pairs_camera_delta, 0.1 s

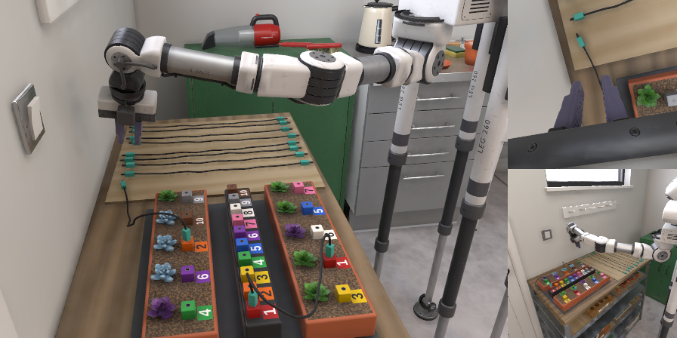R -271 -68 1007, -17 66 73, 98 8 16, 24. Base. Camera 609, -1 -87 -48

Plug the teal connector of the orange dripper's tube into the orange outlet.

position x=-20 y=+16 z=+34 rotation rx=+8.5 ry=-4.0 rz=-3.4 | base forward=+0 left=+0 turn_left=+0.0
